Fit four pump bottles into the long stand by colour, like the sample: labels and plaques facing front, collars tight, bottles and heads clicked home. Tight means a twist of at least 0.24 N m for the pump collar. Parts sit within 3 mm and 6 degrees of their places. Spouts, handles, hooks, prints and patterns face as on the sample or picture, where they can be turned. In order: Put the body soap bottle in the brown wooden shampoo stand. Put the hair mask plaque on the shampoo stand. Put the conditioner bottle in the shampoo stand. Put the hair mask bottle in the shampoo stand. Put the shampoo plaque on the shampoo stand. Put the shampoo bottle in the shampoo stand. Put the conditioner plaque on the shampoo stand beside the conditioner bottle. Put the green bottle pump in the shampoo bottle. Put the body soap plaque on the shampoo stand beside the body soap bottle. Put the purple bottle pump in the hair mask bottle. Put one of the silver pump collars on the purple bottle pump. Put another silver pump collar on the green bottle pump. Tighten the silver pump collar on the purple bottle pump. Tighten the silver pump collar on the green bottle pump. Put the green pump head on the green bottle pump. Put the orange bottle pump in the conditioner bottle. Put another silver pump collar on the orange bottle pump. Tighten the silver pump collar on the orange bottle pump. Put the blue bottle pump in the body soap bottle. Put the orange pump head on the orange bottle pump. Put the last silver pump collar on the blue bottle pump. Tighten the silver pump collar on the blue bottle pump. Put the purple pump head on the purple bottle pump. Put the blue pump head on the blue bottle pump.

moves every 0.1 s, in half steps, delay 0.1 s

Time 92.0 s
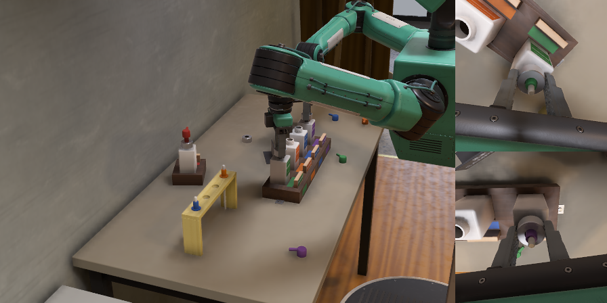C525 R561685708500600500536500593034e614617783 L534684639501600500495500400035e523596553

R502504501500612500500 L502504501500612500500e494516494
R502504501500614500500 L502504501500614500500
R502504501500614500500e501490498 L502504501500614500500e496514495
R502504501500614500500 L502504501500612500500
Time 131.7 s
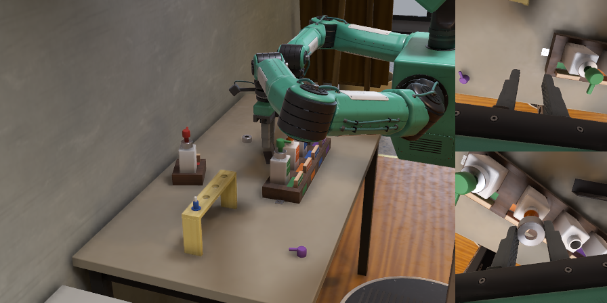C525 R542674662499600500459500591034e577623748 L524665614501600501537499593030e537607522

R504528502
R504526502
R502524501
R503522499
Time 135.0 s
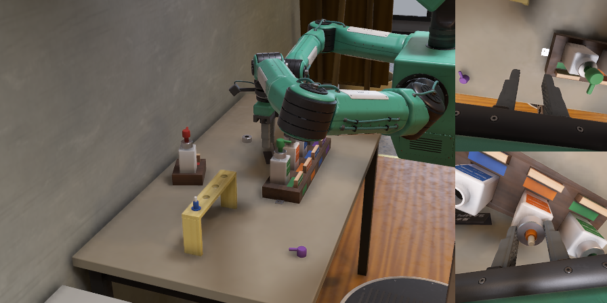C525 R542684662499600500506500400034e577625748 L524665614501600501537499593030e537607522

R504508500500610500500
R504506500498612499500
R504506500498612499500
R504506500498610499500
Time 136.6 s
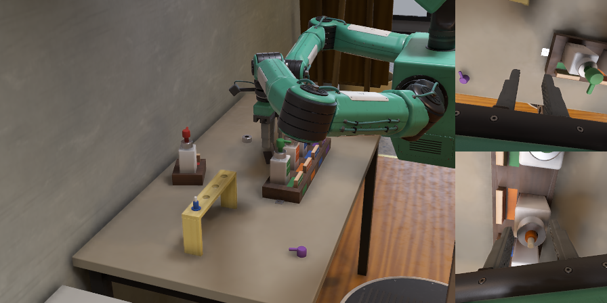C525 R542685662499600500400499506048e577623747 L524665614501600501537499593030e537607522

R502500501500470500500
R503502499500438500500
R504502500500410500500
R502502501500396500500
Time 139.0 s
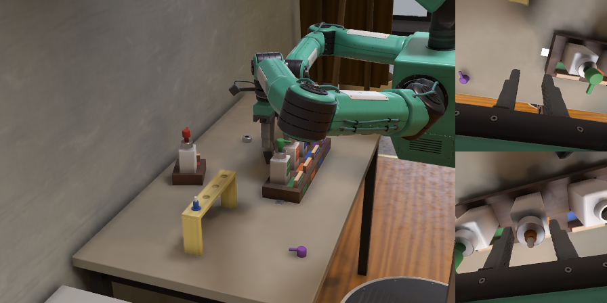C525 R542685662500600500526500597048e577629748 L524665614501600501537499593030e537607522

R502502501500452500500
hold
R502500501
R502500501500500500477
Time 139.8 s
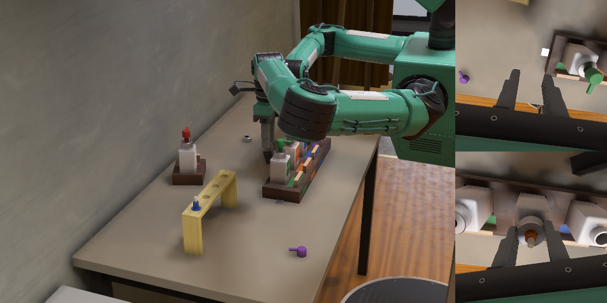C525 R542685662500600500505500600034e577629748 L524665614501600501537499593030e537607522

R502502501500532500500
R502502501500562500500
R502502501500588500500
R502502501500604500500
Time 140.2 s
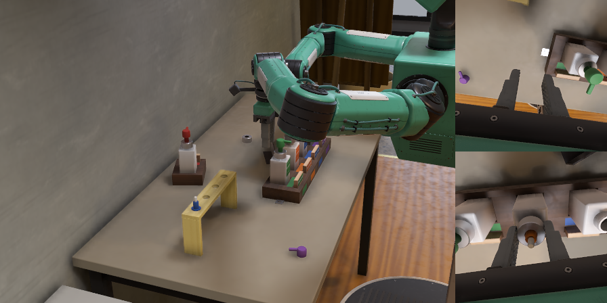C525 R542685662500600500543500590034e577629748 L524665614501600501537499593030e537607522

R504504502500612500500
R504504502500616500500
R504504502500616500500
R504504502500614500500
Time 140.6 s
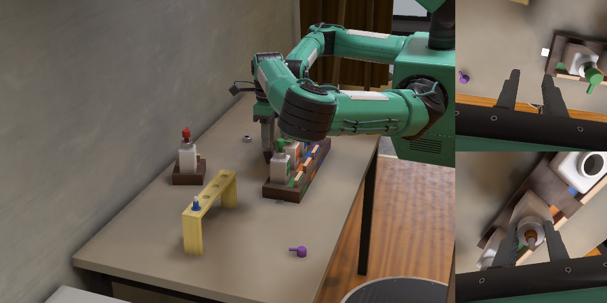C525 R542685662500600500592501539034e577629748 L524665614501600501537499593030e537607522

R504504502500614500500
R504504502500614500500
R504504502500614500500e499490497
R504504502500614500500
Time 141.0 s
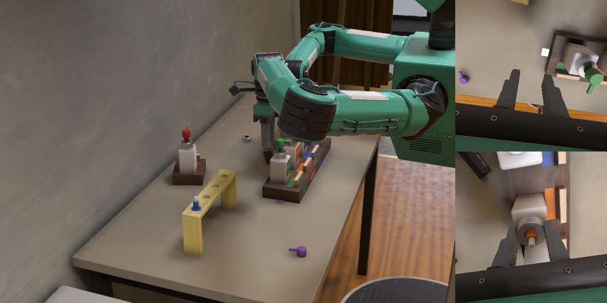C525 R542685662499600500591500458034e577629748 L524665614501600501537499593030e537607522

R504504502500616500500
R504504500500614500500
R504504500500614500500
R504504500500614500500
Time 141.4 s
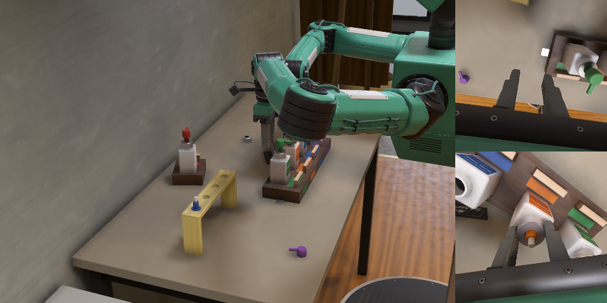C525 R542685662499600500519500402034e577627748 L524665614501600501537499593030e537606522

R504504500500614500500
R504504500500616500500
R504504500500612500500
R504504500499614502500
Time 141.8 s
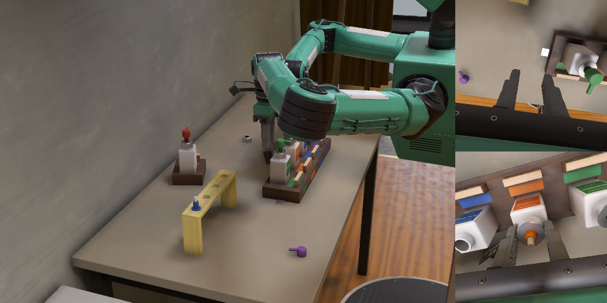C525 R542685662499600500440500420034e577626748 L524665614501600501537499593030e537606522

R504504500499614502500
R504504500500614500500
R504504500499600502500
R504504500499580502500
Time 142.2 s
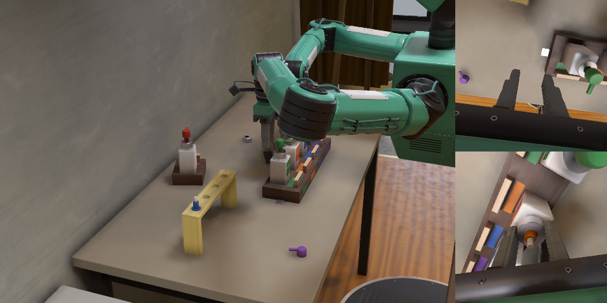C525 R542685662500600500402500478034e577625748 L524665614501600501537499593030e537606522

R503504499500546500500
hold
R503504499499502502500
hold
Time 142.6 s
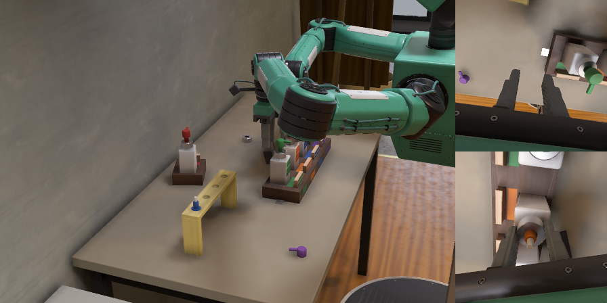C525 R542685662500600500400500506034e577625748 L524665614501600501537499593030e537606522

hold
R503502499500498500514
hold
hold
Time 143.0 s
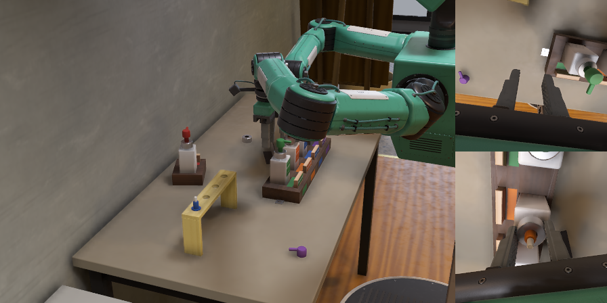C525 R542685662500600500400500506046e577625748 L524665614501600501537499593030e537606522

R503500499499496502500
R504500502499470502500
R502500501500440500500
R502500501502412501500
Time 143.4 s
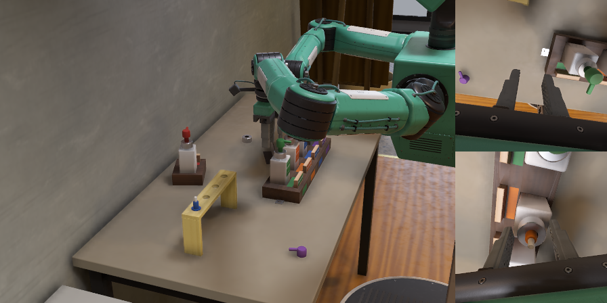C525 R542685662499600500400499492048e577625748 L524665614501600501537499593030e537606522

R503500499500396500500
R503502499500388500500
R502502501500386500500
R502502501500386500500e500500500
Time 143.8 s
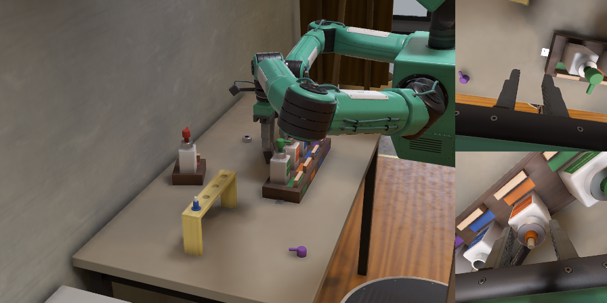C525 R542685662499600500441500419048e577627748 L524665614501600501537499593030e537606522

R502500501500384500500
R502500501499386502500
R504502502499386502500
R504502502502386501500
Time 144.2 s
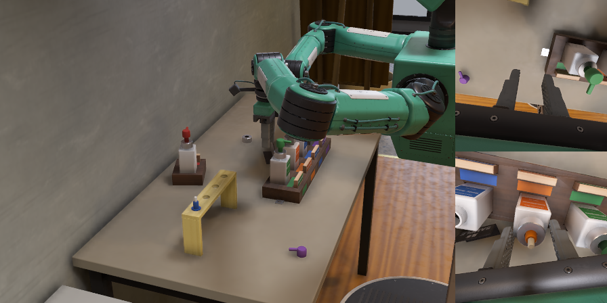C525 R542685662499600500521500402048e577627748 L524665614501600501537499593030e537606522

R503500499502386501500
R501500498500384500500
R503502499500386500500
R504502502500386500500
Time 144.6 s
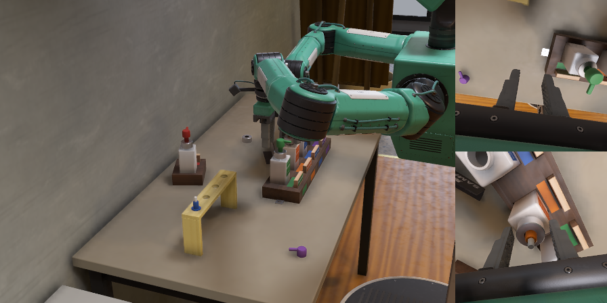C525 R542685662499600500581501441048e577628748 L524665614501600501537499593030e537606522

R502502501500386500500
R502500501500386500500
R503500499500388500500
R503502499500386500500e499496497
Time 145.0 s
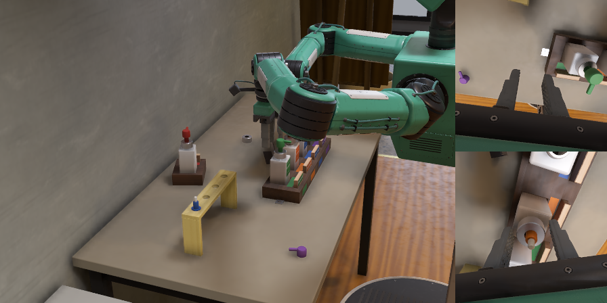C525 R542685662499600500598501520048e577629748 L524665614501600501537499593030e537606522

R502502501500386500500
R502500501500386500500
R502500501500386500500
R504502502502400501500
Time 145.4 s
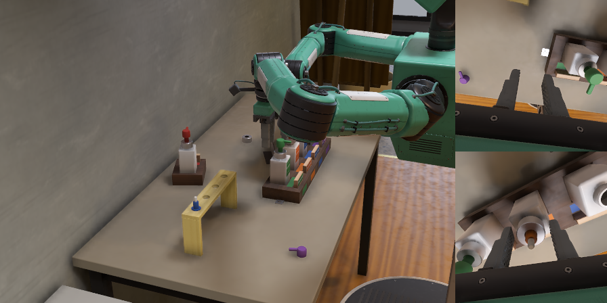C525 R542685662500600499552501585048e577629748 L524665614501600501537499593030e537607522

R504502502502422501500
R503502499500456500500
R503502499500482500500
hold
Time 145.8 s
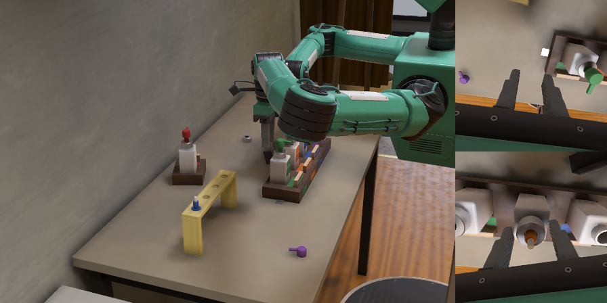C525 R542685662499600500507500600048e577630748 L524665614501600501537499593030e537607522

R502500501500500500477
hold
hold
hold
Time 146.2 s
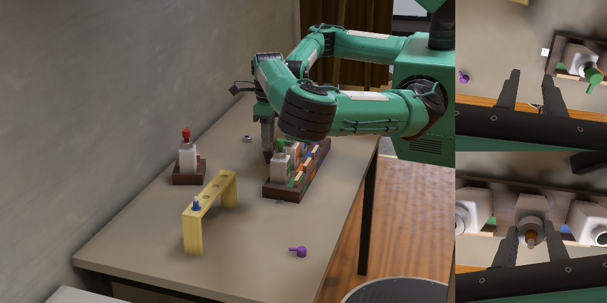C525 R542685662500600500506500600034e577630748 L524665614501600501537499593030e537607522

R502502501500506500500
R502502501500530500500
R502502501500560500500
R502502501500588500500
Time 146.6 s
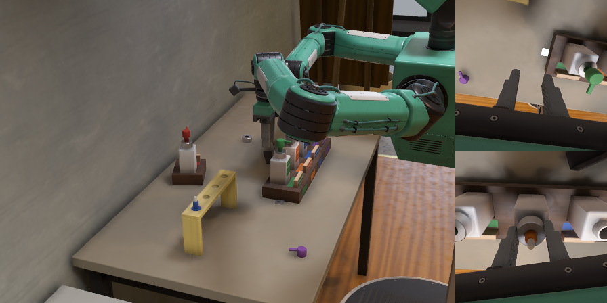C525 R542685662500600500521500598034e577630748 L524665614501600501537499593030e537607522

R502502501500606500500
R502504501500612500500
R504504502500614500500
R504504502500614500500
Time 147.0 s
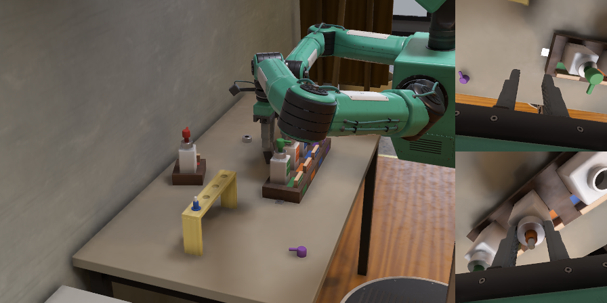C525 R542685662499600500582501557034e577629748 L524665614501600501537499593030e537607522

R504504502500614500500
R504504502500614500500
R504504502500616500500
R504504502500616500500
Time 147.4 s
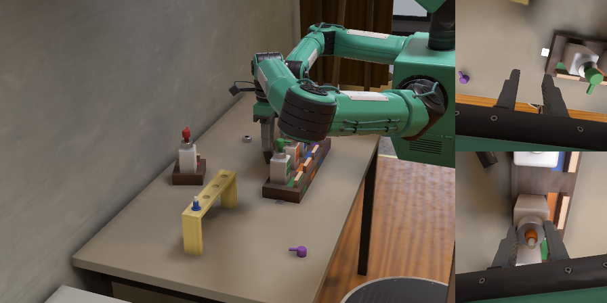C525 R542685662499600500597501477034e577629748 L524665614501600501537499593030e537607522

R504504502500616500500
R504504502500614500500
R504504502499614502500
R504504500499614502500
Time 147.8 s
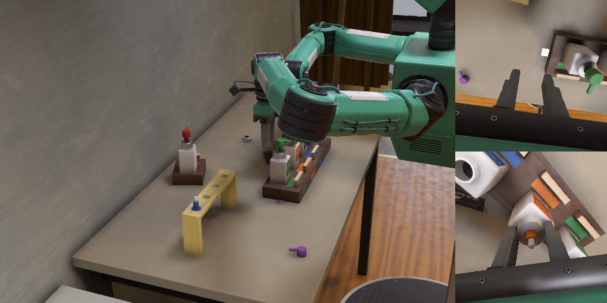C525 R542686662499600500548500412034e577628748 L524665614501600501537499593030e537607522

R504504500500614500500
R504504500500616500500e500492500
R504504500499616502500
R504504500500616500500
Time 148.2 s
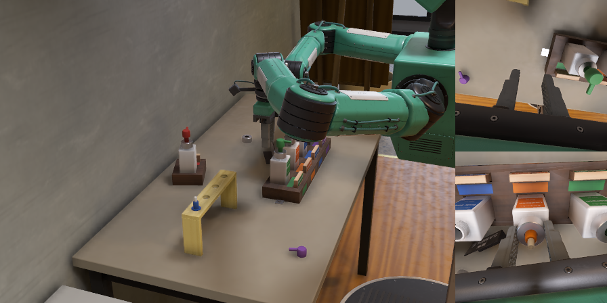C525 R542686662499600500467500405034e577627748 L524665614501600501537499593030e537607522

R504504500500614500500
R504504500499616502500
R504504500499612502500
R504504500499598502500
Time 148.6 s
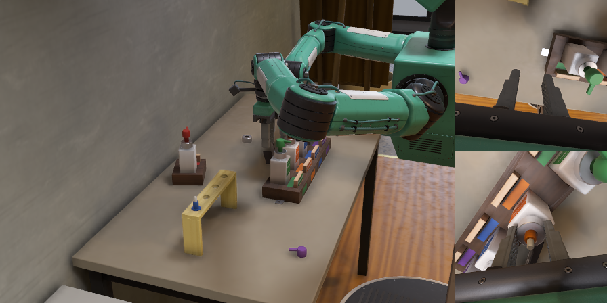C525 R542686662500600500405500470034e577626748 L524665614501600501537499593030e537607522

R504504500499576502500
R503504499499544502500
R503504499499516502500
hold
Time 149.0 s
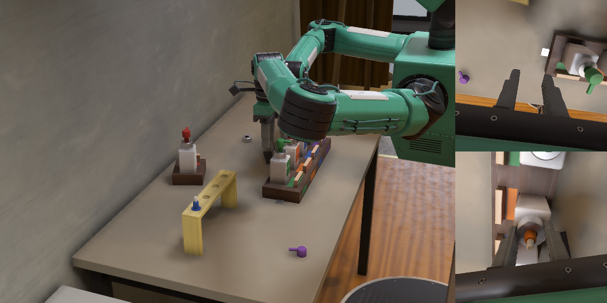C525 R542686662500600500400500505034e577626748 L524665614501600501537499593030e537607522

hold
R503502499499500502514
hold
hold
